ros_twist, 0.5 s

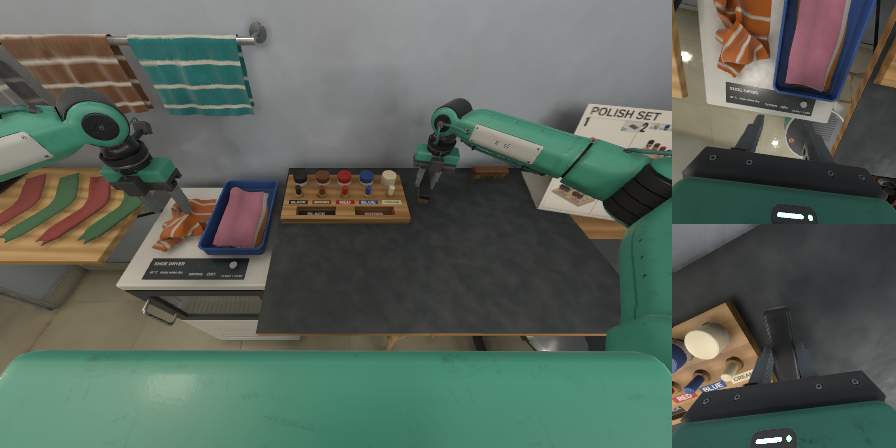R 665 -278 915, -1 -1 -100, -21 -98 1, 31. L 478 382 1009, 0 0 -100, 0 -100 0, 58. Base. Head 0 52. Camera 131 1 1393, 61 0 -79, 0 -100 0

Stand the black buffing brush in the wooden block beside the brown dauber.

right_twist: {linear: {x: -0.069, y: 0.036, z: 0.012}, angular: {x: 0.00, y: -0.01, z: -0.64}}
right_gripper: {position: 0.023}
left_twist: {linear: {x: 0.000, y: 0.000, z: 0.000}, angular: {x: 0.00, y: 0.00, z: 0.00}}
left_gripper: {position: 0.058}
cmd_vel: {linear: {x: 0.000, y: 0.000}, angular: {z: 0.000}}
head: {pan: 0.00, tilt: 0.00}
